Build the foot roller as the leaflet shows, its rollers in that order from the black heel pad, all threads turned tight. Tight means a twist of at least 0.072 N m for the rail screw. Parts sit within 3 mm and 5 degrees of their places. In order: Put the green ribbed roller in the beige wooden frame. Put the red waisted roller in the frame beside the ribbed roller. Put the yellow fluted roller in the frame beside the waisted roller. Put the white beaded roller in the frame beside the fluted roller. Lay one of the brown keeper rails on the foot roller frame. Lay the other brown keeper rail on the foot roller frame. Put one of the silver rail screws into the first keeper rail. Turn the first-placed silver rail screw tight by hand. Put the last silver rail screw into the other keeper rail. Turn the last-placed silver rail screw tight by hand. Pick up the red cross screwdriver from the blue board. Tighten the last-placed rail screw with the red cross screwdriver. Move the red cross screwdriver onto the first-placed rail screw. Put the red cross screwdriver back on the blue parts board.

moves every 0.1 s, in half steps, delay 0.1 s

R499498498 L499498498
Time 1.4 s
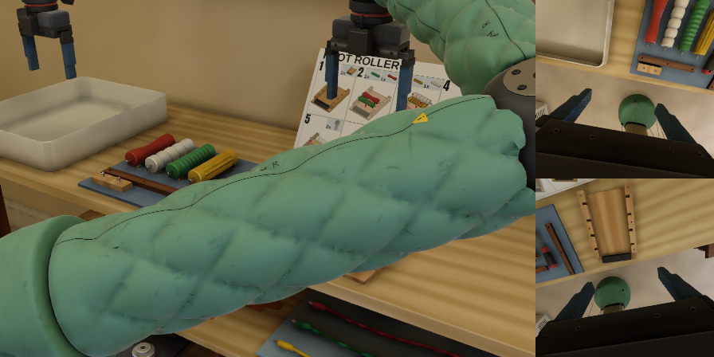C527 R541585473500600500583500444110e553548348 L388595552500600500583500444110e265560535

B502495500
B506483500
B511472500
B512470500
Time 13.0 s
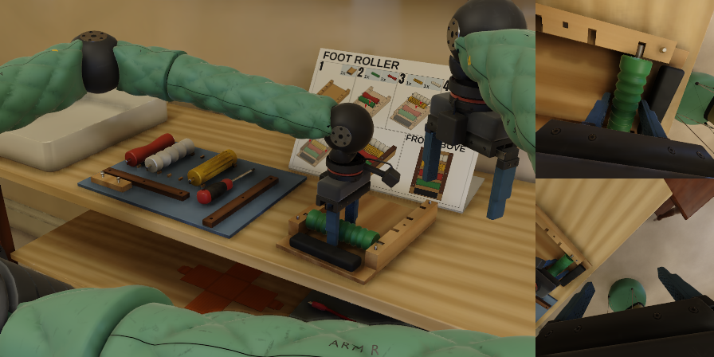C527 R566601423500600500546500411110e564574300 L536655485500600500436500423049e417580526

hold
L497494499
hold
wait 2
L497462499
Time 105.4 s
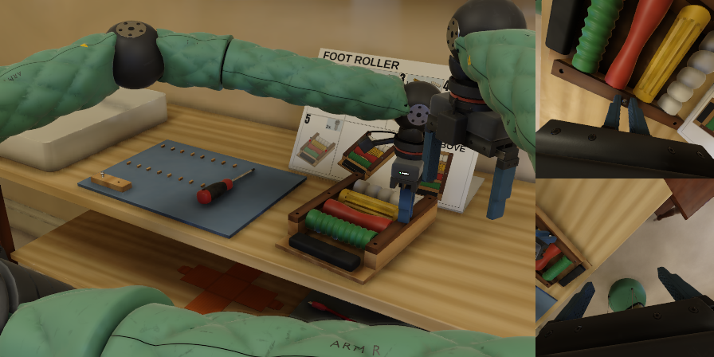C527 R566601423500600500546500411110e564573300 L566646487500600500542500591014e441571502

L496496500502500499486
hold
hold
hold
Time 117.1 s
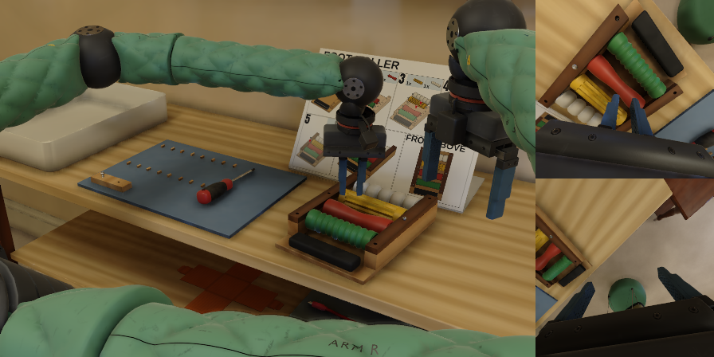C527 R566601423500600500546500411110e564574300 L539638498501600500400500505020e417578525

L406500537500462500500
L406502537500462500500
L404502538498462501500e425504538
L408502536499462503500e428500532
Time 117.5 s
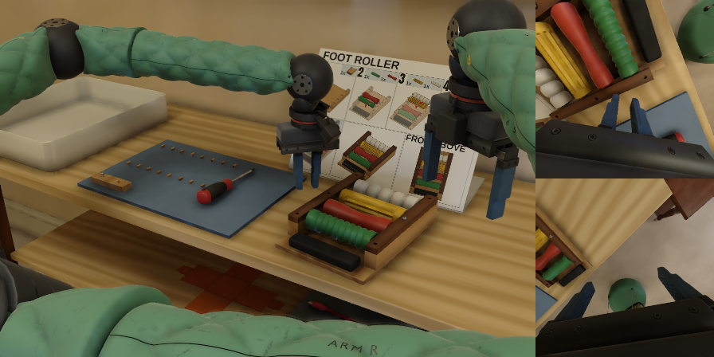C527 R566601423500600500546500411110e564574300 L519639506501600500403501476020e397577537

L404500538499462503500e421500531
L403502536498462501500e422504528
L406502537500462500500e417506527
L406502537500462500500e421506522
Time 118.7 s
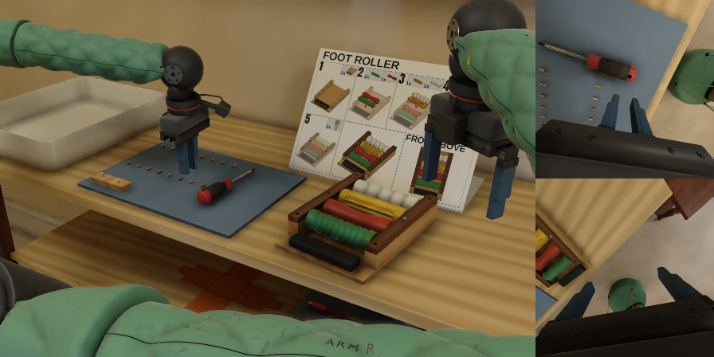C527 R566601423500600500546500411110e564574300 L458641530501600500456500410020e335575550

L406502537500462500500e414508492
L405500535500462500500e416506488
L406500537498462501500e417508485
L406502537498462501500
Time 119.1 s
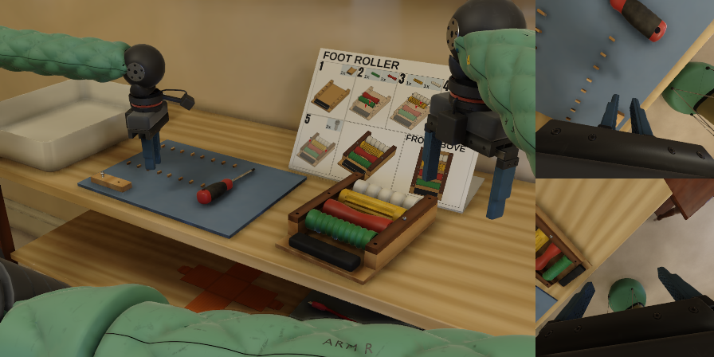C527 R566601423500600500546500411110e564574300 L437642538500600500483500401020e314576548

L408502536500464500500
L408502536501464502500
L410502535501464502500e428510475
L428500527500470500500
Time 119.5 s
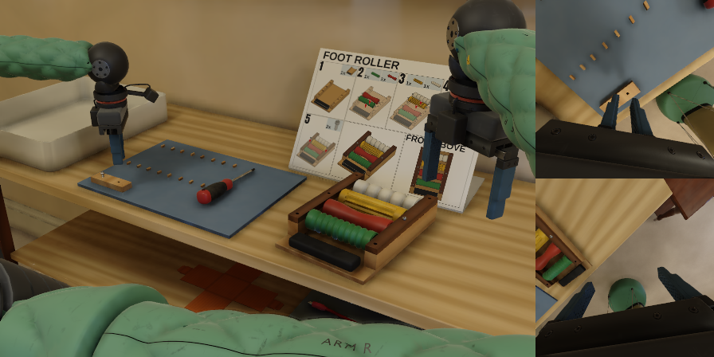C527 R566601423500600500546500411110e564574300 L417643547500600500511500401020e293579543

L445498520500478500500
L469500510500488500500
hold
hold
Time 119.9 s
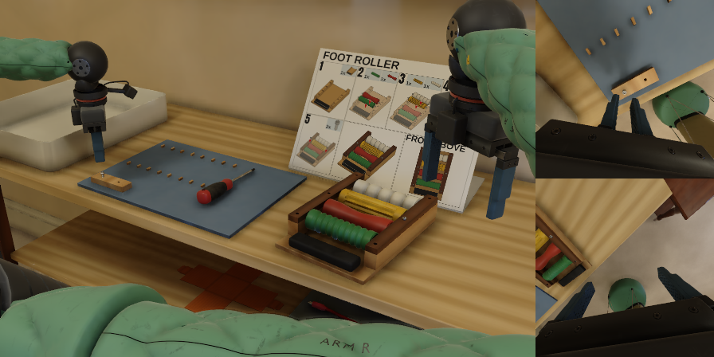C527 R566601423500600500546500411110e564574300 L408643550500600500525500403020e282581538

hold
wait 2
L498498501
L500498500
hold
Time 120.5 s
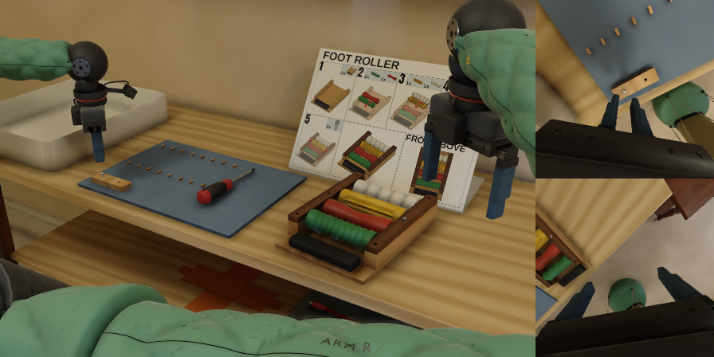C527 R566601423500600500546500411110e564574300 L408643550500600500525500403020e282581538

hold
hold
L496520500500500500503
L496542500
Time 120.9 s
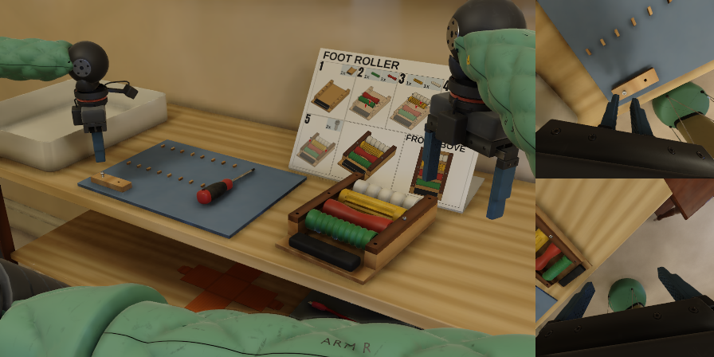C527 R566601423500600500546500411110e564574300 L408643550500600500525500403020e282581538

L497544499
L497532499e507508505
L497516499
L497502499
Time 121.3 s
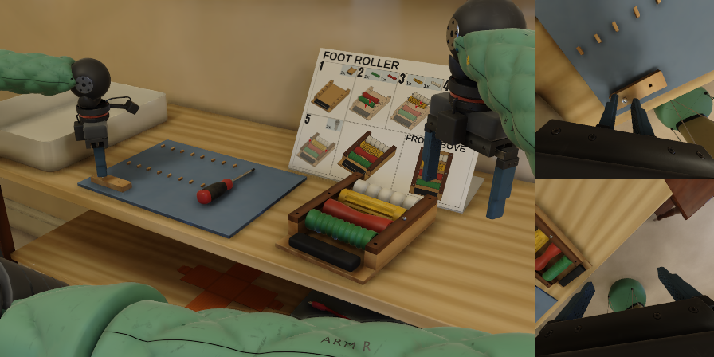C527 R566601423500600500546500411110e564574300 L408652550500600500525500403023e282584539

hold
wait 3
L497498499500500500476
hold
hold
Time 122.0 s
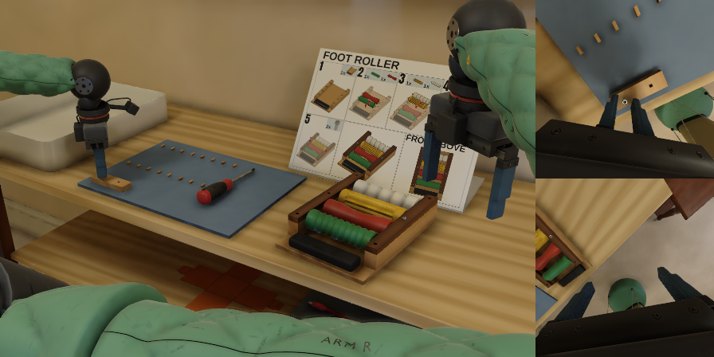C527 R566601423500600500546500411110e564574300 L408652550500600500525500403023e282584539

hold
hold
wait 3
L499466498
L502434499500498500500
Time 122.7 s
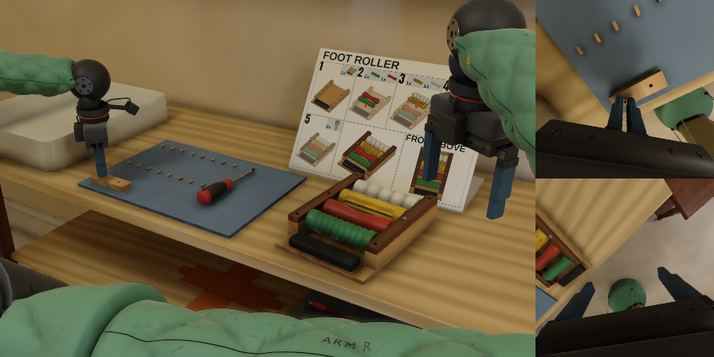C527 R566601423500600500546500411110e564574300 L408652550500600500525500403008e282584539

L520424494500490500500
L540438485500478500500e550468516
L559462482500470500500
L567486480500466500500
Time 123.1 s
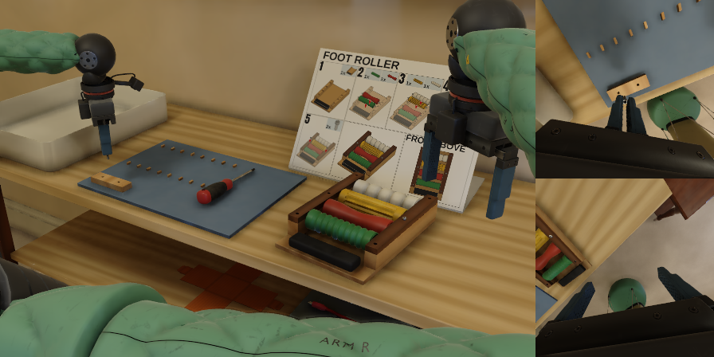C527 R566601423500600500546500411110e564574300 L414638549500600500537500407008e287578540

L566498478500464500500
L566500478499464498500e575488521
L566500478499466498500
L567498480502466499500
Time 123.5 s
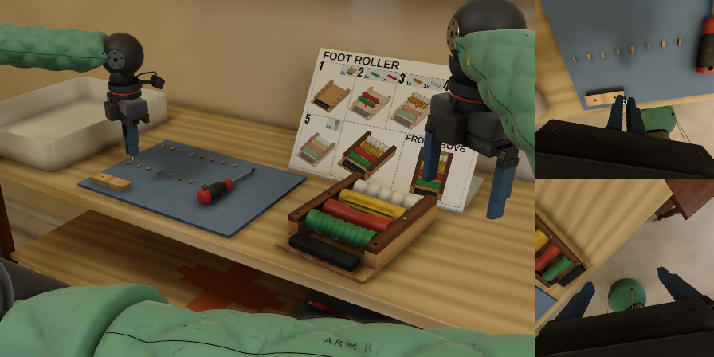C527 R566601423500600500546500411110e564574300 L429638544500600500560500420008e301575545

L568498479502464499500
L567498478499464498500e582490513
L566498478499464498500
L568498479499464498500
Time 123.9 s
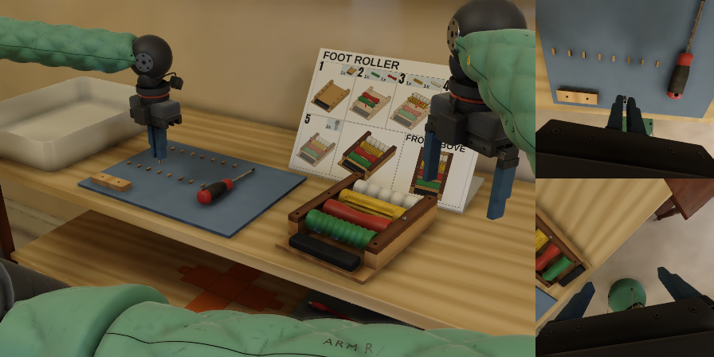C527 R566601423500600500546500411110e564574300 L445638540500600500580500440008e317572548

L568500479502464499500
L566498478502464499500
L566498478499464498500e580492500
L566498478499464498500
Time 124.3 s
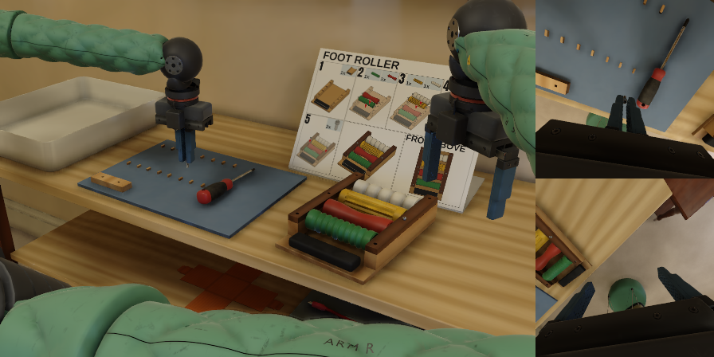C527 R566601423500600500546500411110e564574300 L459638536500600500592501461008e333570549

L568496479502464499500
L567498480502466499500
L567500480500466500500e580498493
L567500480499464498500e581498491
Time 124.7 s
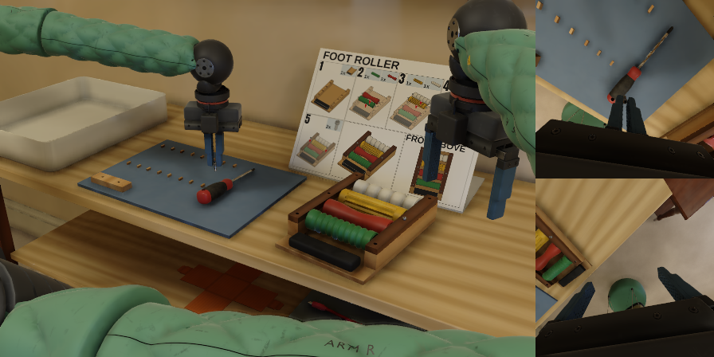C527 R566601423500600500546500411110e564574300 L476638531499600500600501491008e349568548

L567498478501464497500e582502488
L566498478502464499500e578502485
L566496478500464500500e582504483
L567496480499464498500e581502482
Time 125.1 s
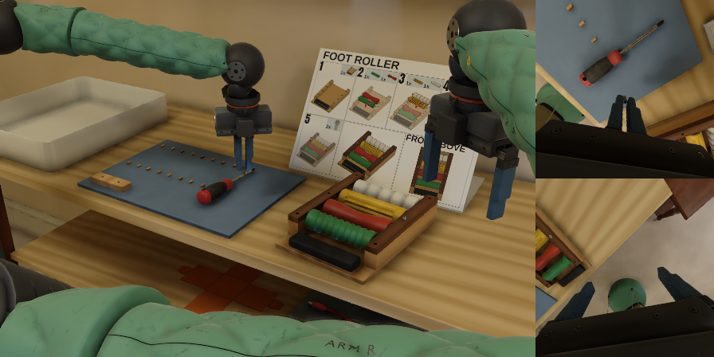C527 R566601423500600500546500411110e564574300 L491638526500600500598500519008e365567546

L567500480501464497500
L568498479502464499500
L566498478500464500500
L567498478499464498500e580506471
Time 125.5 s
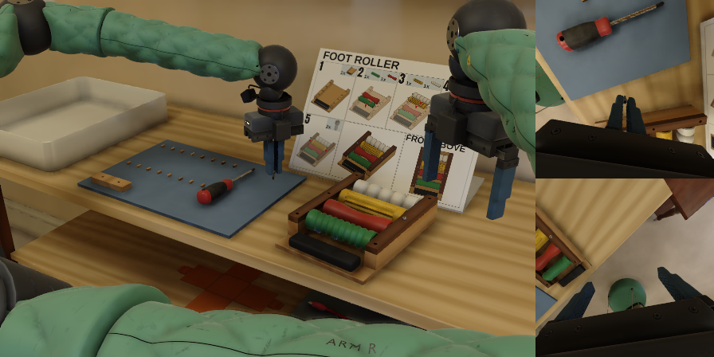C527 R566601423500600500546500411110e564574300 L507639522499600500589501545008e381566542

L567498480501464497500
L567496480502464499500
L567496478500464500500
L564498479500466500500
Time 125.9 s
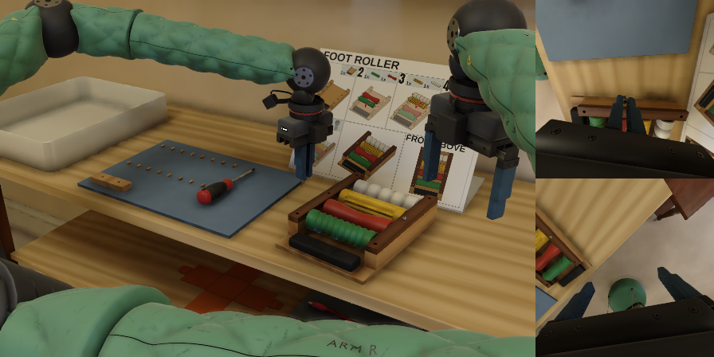C527 R566601423500600500546500411110e564574300 L522639517499600500573501568008e396566535

L551498484501474497500e562506467
L535496488501480497500e549506474
L517494493
hold
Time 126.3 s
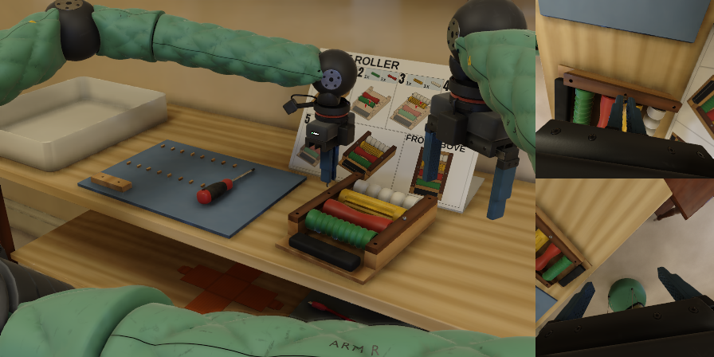C527 R566601423500600500546500411110e564574300 L533639514500600500559500581008e407566529

hold
L498506501
L500514500
L500514500
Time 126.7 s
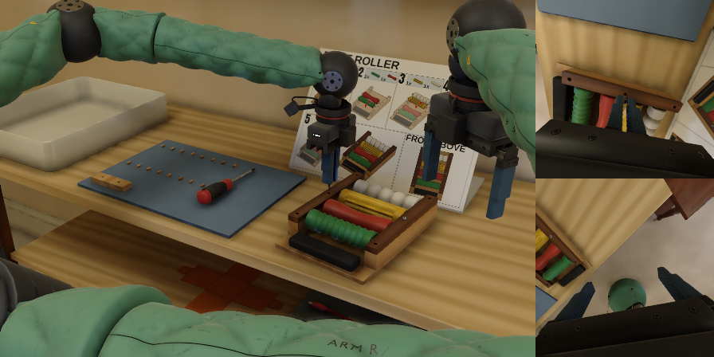C527 R566601423500600500546500411110e564574300 L533640514500600500559500581008e408566529

L498508501
L497506499
L497506499
L497504499
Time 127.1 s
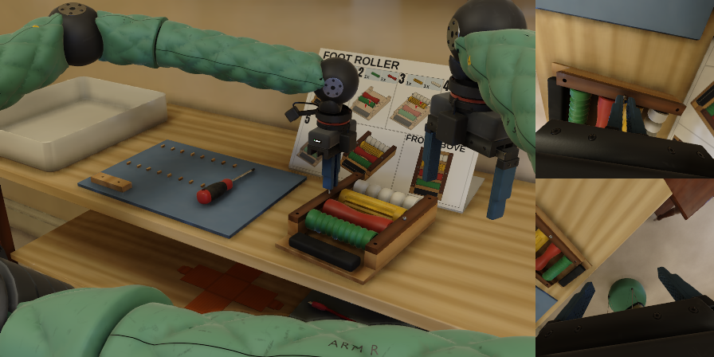C527 R566601423500600500546500411110e564574300 L534643514500600500559500581008e408568529

hold
hold
hold
L496500500
L496504500500498500500
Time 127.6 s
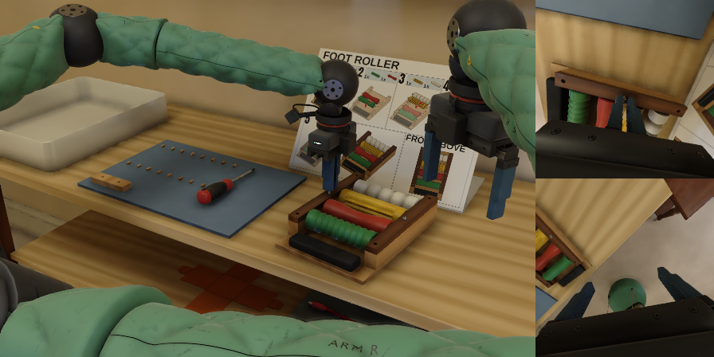C527 R566601423500600500546500411110e564574300 L533644514500600500559500580008e408569529

L497506499
L499506498500508500500
L497502499500546500500e513518495
L497498499500584500500
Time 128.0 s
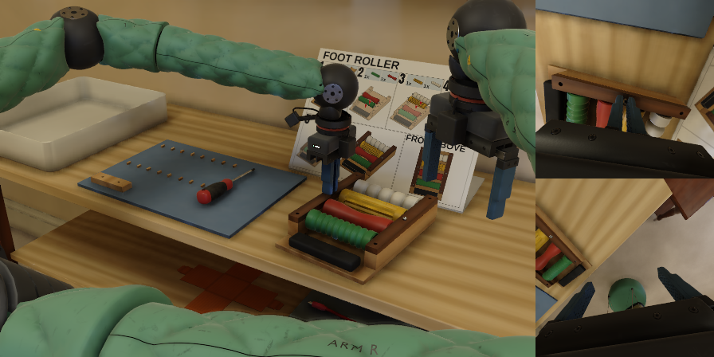C527 R566601423500600500546500411110e564574300 L533646514500600500565500576008e408570529

L497498499500600500500e511528499
L498498501500606500500
L500498500499606498500e511530499
L500498500499606498500
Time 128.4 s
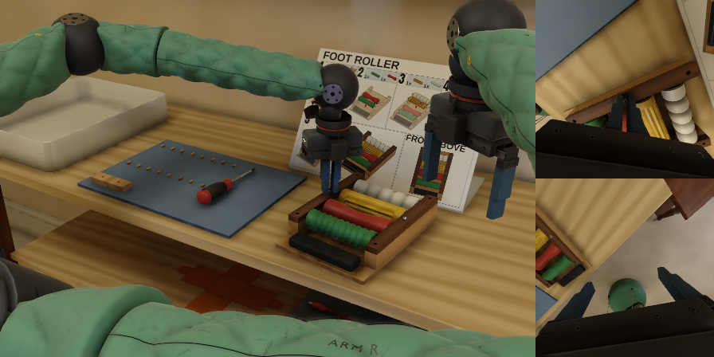C527 R566601423500600500546500411110e564574300 L533646514499600500599501510008e408573530

L500498500502604499500e514528497
L500498500502606499500
L500498500499606498500e510522497
L500498500499604498500
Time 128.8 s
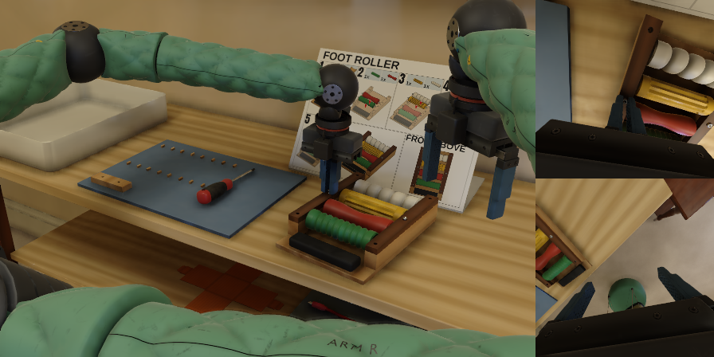C527 R566601423500600500546500411110e564574300 L533646514500600500577501436008e408577531

L500498500500606500500
L500498500500606500500e513522495
L499498498499604498500
L499498498499608498500e513520495
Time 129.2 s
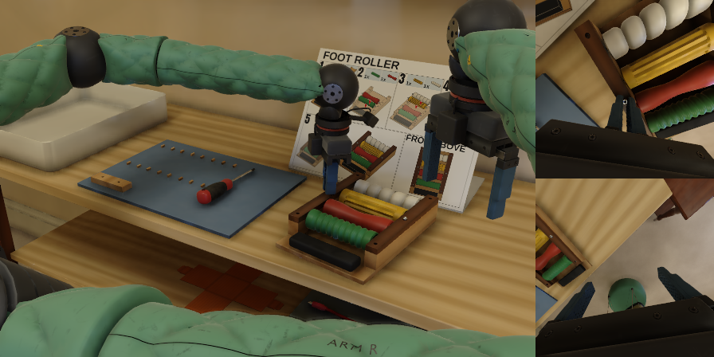C527 R566601423500600500546500411110e564574300 L533646514499600500507500400008e408580532

L499498498499606498500
L501498497500606500500e512520493
L501498497500606500500
L500498496499606498500e515518494
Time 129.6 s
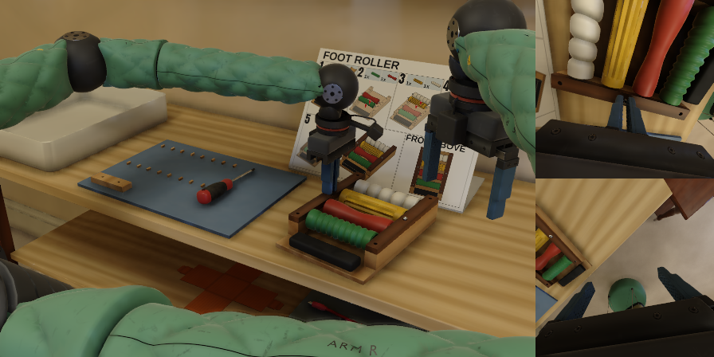C527 R566601423500600500546500411110e564574300 L533646515499600500432500426008e408582532

L498498496499604498500
L498498496499604498500e513520495
L498498496499606498500
L498498496500608500500e512516493
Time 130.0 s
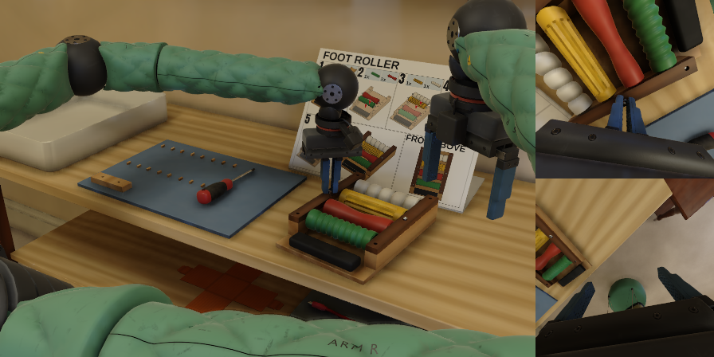C527 R566601423500600500546500411110e564574300 L533646515500600500400500497008e408584532

L498498496500606500500
L498498496500606500500e512514493
L498498496500604500500
L498498496500604500500e512516493
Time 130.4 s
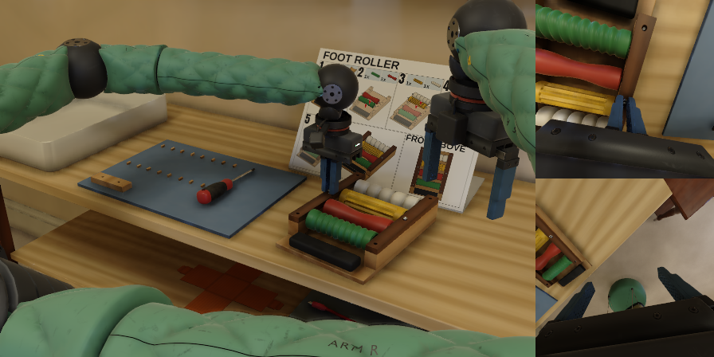C527 R566601423500600500546500411110e564574300 L533646515500600501429500570008e407585533

L496498497498606501500
L496498497498600501500e512516493
L496498497500562500500
L496498497500522500500
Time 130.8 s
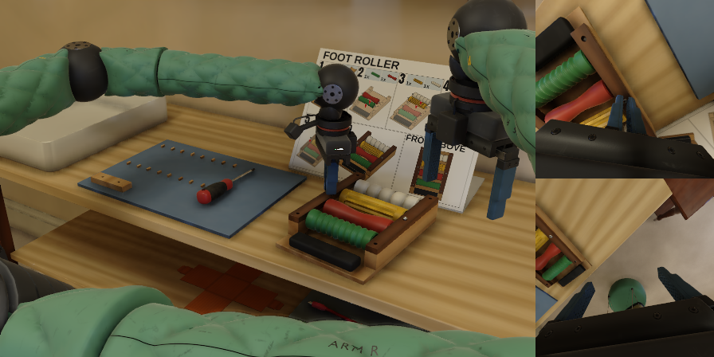C527 R566601423500600500546500411110e564574300 L534646514500600500495500600008e408587533

hold
hold
L496498497500500500510
L496498497500500500506
hold
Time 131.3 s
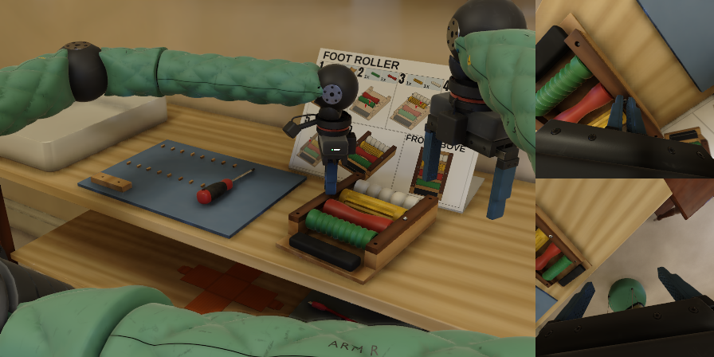C527 R566601423500600500546500411110e564574300 L534646514500600501499499600008e407587533

hold
hold
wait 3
L497496499500476500500
L497496499500434500500e516504491
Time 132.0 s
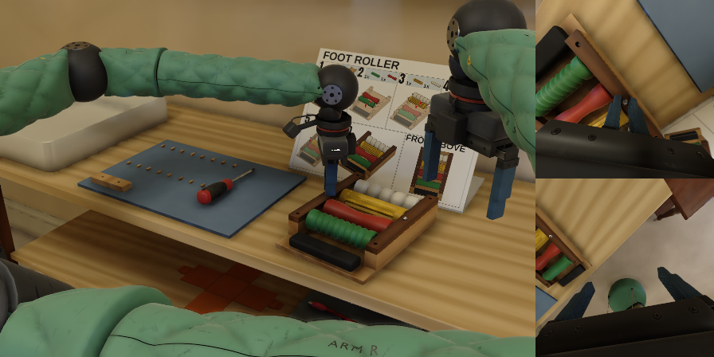C527 R566601423500600500546500411110e564574300 L533646514500600500499500600014e407587533

L497496499500408500500
L497496499499400498500e512502493
L497498499499400498500
L498496501500398500500e516504491
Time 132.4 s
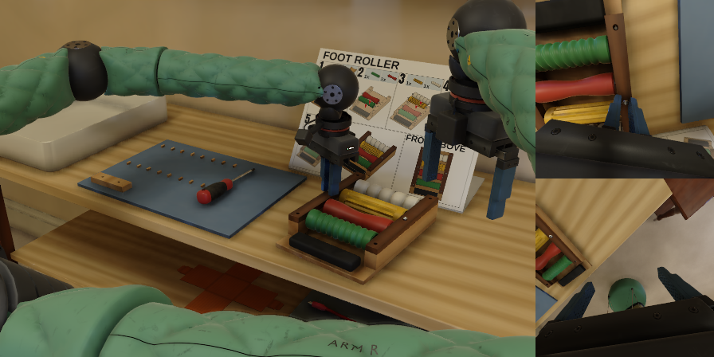C527 R566601423500600500546500411110e564574300 L533646514500600500441500581014e407586533

L497496499500398500500
L497496499500398500500e516500491
L497498499500398500500
L497496499500398500500e511496492
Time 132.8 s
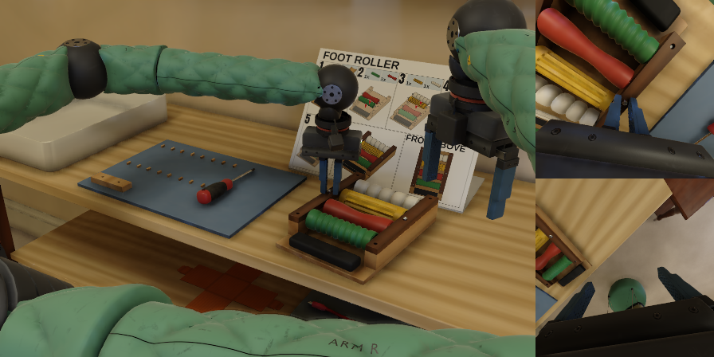C527 R566601423500600500546500411110e564574300 L533646514500600500401500517014e407585533

L497496499500400500500
L497494499500400500500
L497498499500400500500e516502491
L497498499500398500500
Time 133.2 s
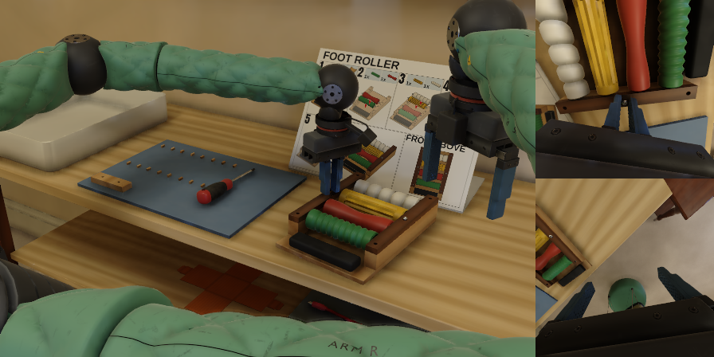C527 R566601423500600500546500411110e564574300 L533646514500600500418500443014e408583532

L497496499500398500500e511496492
L497498499500400500500
L497494499500400500500e511496492
L497496499500398500500
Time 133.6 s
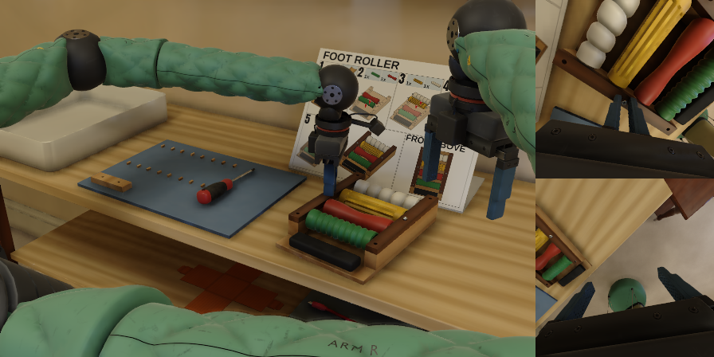C527 R566601423500600500546500411110e564574300 L533646514500600500481500402014e408581532

L498496501500398500500e513498491
L497498499500398500500
L497496499500398500500e511498492
L497496499499398498500
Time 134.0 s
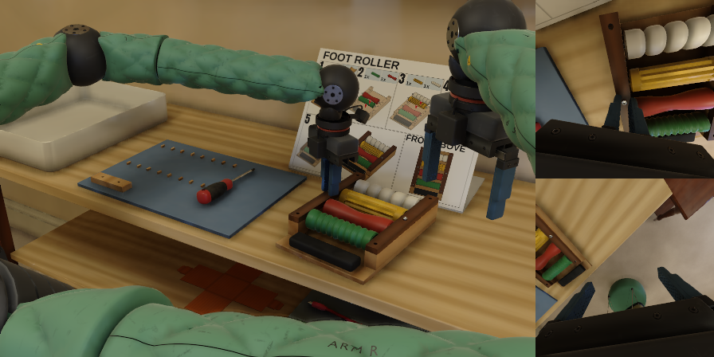C527 R566601423500600500546500411110e564574300 L533646514500600500555500417014e408578531

L496496500502398499500e510496493
L496496500500398500500
L499496498500398500500e517496489
L498498501500398500500
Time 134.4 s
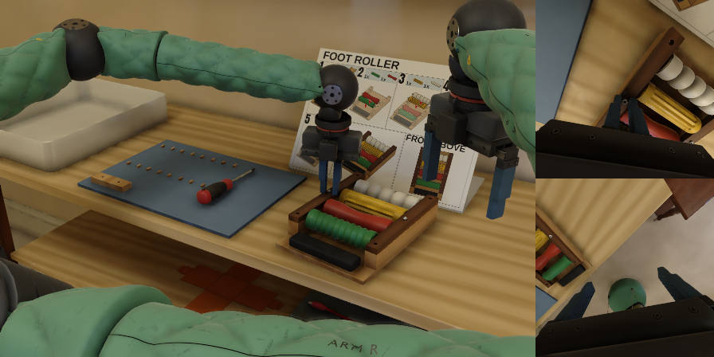C527 R566601423500600500546500411110e564574300 L533646514500600500598500480014e408576531

L497496499500398500500e517492489
L497496499499398498500
L497494499501398497500e515492490
L496498500500400500500
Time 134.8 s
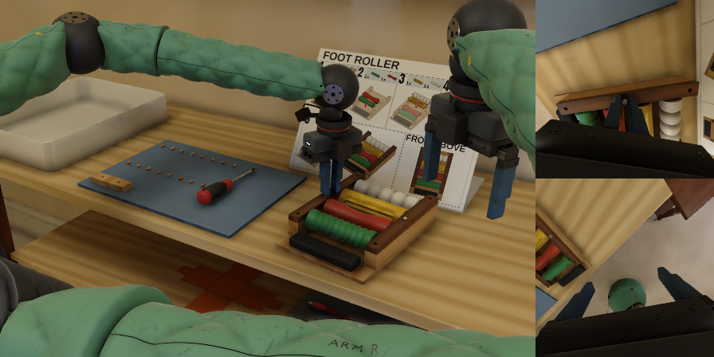C527 R566601423500600500546500411110e564574300 L533646514500600500589500546014e408572530

L497496499500422500500e517496489
L497496499500462500500
hold
hold
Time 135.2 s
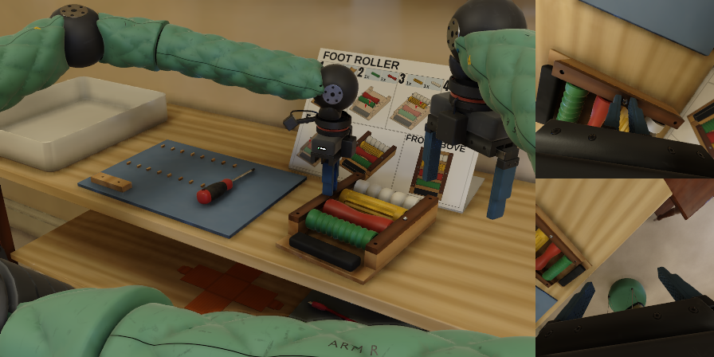C527 R566601423500600500546500411110e564574300 L533646514500600500543500590014e409569529

hold
L498498501500500500486
hold
hold
hold
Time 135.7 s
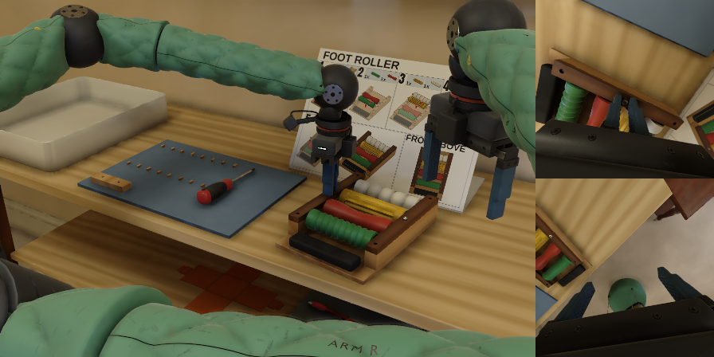C527 R566601423500600500546500411110e564574300 L533646514500600500542500591014e409569529

hold
hold
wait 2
L496496497500524500500
L496496497500566500500
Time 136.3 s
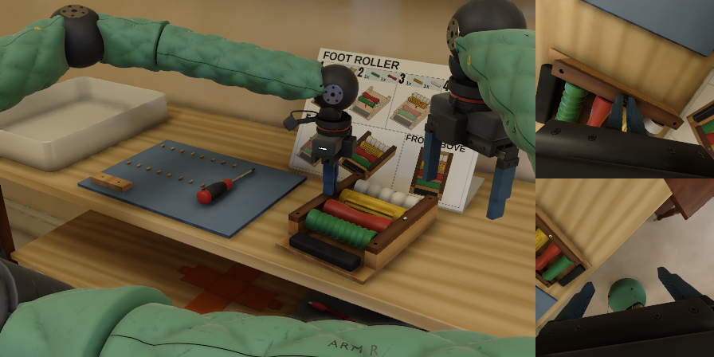C527 R566601423500600500546500411110e564574300 L533646514500600500545500589008e409569529

L497496499500592500500e511526499
L497496499499602498500
L497496499499602498500e511526499
L497496499500602500500
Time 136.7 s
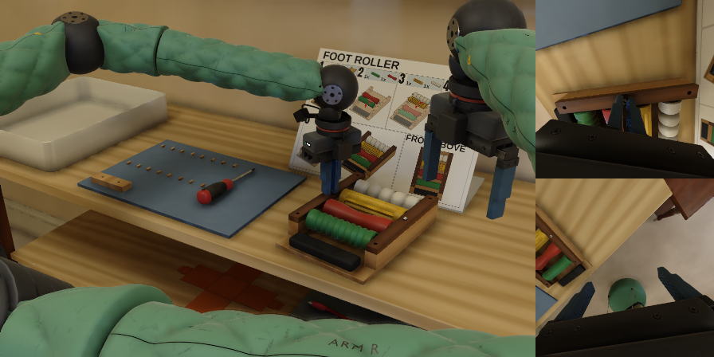C527 R566601423500600500546500411110e564574300 L533646514500600500592500540008e408572530

L499496498500602500500
L499496498500602500500e516526496
L497496499500602500500
L497496499500602500500e512522496
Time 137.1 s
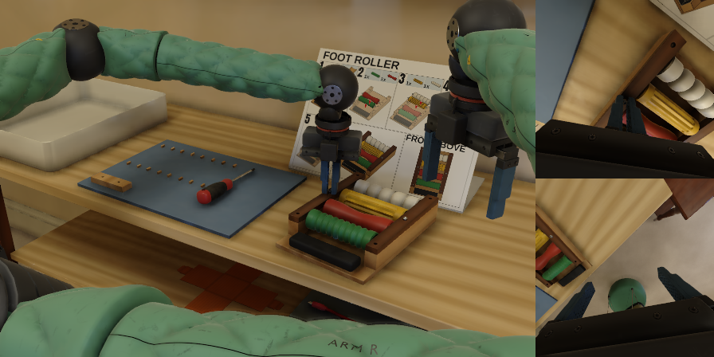C527 R566601423500600500546500411110e564574300 L533646514500600500593500464008e408576531

L497496499500602500500
L499496498500602500500e513524495
L499496498500600500500
L499496498500600500500e515522494
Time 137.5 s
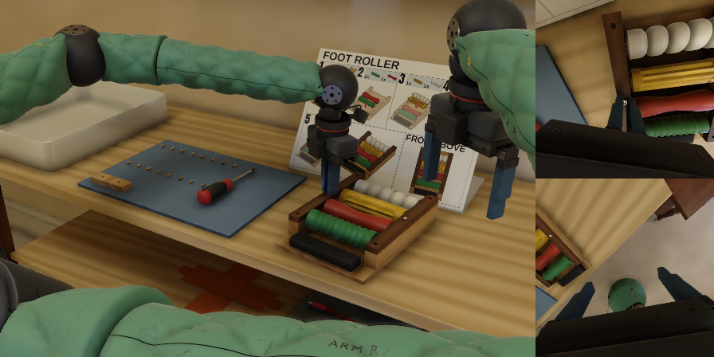C527 R566601423500600500546500411110e564574300 L533646514500600500541500409008e408579532

L499496498500604500500
L499496498500602500500e511518494
L499496498500602500500
L499496498500602500500e511518494
